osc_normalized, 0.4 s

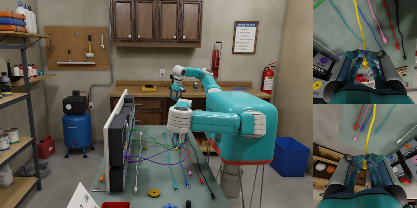R 280 -448 270, 8 -25 -97, 95 -28 15, 10, tips 0 -9 122, 9 0 122, 0 14 123, -15 0 123. L 319 58 130, 13 16 -98, -96 -21 -16, 9, tips 0 8 121, 8 0 122, 0 -15 123, -14 0 123. Base. Camera 488 1165 626, -4 -97 -24, -100 4 2

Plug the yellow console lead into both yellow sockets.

[0.102, 0.686, 0.043, -0.026, 0.013, 0.311, 1.00, 0.000, -0.033, 0.021, 0.033, 0.000, 0.034, 0.000, 0.034, 0.034, -0.040, 0.000, 0.034, 0.055, 0.171, 0.194, 0.017, -0.008, -0.360, 1.00, 0.000, 0.000, 0.000, 0.000, 0.000, 0.000, 0.000, 0.000, 0.000, 0.000, 0.000, 0.000, 0.000, 0.000, 0.000]
